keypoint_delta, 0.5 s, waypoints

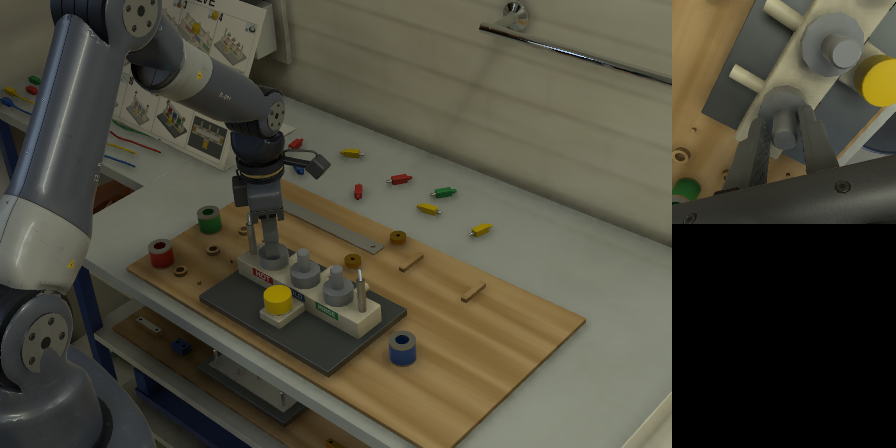R -161 911 1264, 0 100 1, 10 1 -99, 26. Base. Camera 1768, -4 57 82, 100 7 0

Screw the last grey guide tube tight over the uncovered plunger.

R500500499503500475497500527 B500500500
